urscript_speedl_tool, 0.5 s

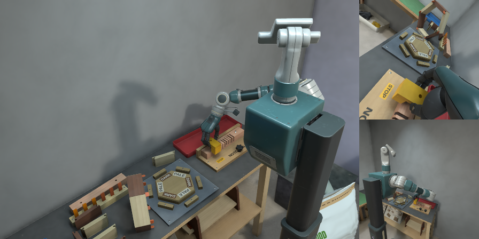R 106 1083 1296, 4 100 -3, -76 1 -65, 35, tips 15 22 124, 24 72 125, 6 72 125, -10 42 57, -22 41 51. Base. Camera 1186, -3 59 81, 100 5 0

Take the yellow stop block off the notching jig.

speedl(in_tool([0.045, 0.008, 0.006, -0.03, 0.04, 0.00]), a=5)
rq_move(202)
set_thumb([0.000, 0.000, 0.000])
set_index([0.000, 0.000, 0.000])
set_middle([0.000, 0.000, 0.000])
set_ring([0.001, 0.003, -0.002])
set_little([0.000, 0.000, 0.000])
set_base([0.000, 0.000, 0.000])
